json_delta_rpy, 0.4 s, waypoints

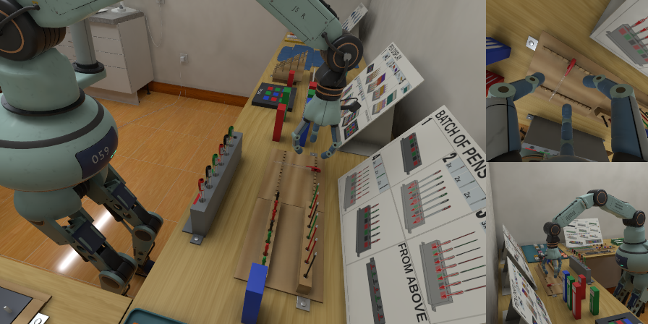R 617 147 874, 0 0 -100, -1 -100 0, 65, tips 0 -47 147, 32 18 147, -32 18 147. Base. Camera 548 -459 1270, -15 77 -62, 97 24 6

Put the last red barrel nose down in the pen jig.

{"arm": {"position": {"x": 0.0, "y": 0.0, "z": -24.4}, "rotation": {"roll": 0.1, "pitch": -0.4, "yaw": 0.0}, "grip": 0.21, "thumb": {"thumb_x": 0.0, "thumb_y": 19.5, "thumb_z": 0.1}, "index": {"index_x": -14.2, "index_y": -7.8, "index_z": 0.0}, "middle": {"middle_x": 14.2, "middle_y": -7.8, "middle_z": 0.0}}, "base": {"forward": -0.1, "left": 0.0, "turn_left": 0.0}}
